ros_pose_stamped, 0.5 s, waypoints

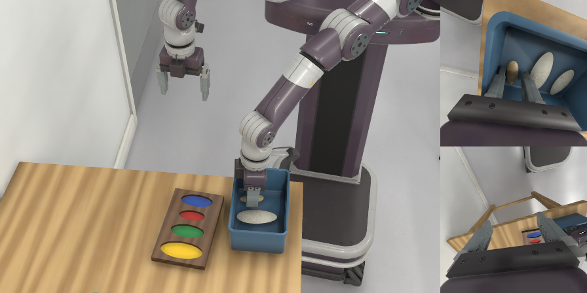R 336 -370 192, 0 0 -100, 0 100 0, 94. L 490 -167 26, 1 -4 -100, 97 23 0, 36. Camera 1338 -10 1103, -66 -18 -72, -24 97 -2
right_pose: {position: {x: 0.3364, y: -0.3700, z: 0.1923}, orientation: {x: 0.000, y: -1.000, z: -0.001, w: 0.001}}
right_gripper: {position: 0.0940}
left_pose: {position: {x: 0.4898, y: -0.1672, z: 0.0256}, orientation: {x: 0.621, y: 0.784, z: -0.012, w: 0.018}}
left_gripper: {position: 0.0356}

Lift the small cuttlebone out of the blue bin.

right_pose: {position: {x: 0.3364, y: -0.3699, z: 0.1923}, orientation: {x: 0.000, y: -1.000, z: 0.000, w: 0.001}}
left_pose: {position: {x: 0.4910, y: -0.1679, z: 0.0135}, orientation: {x: 0.624, y: 0.781, z: -0.012, w: 0.016}}
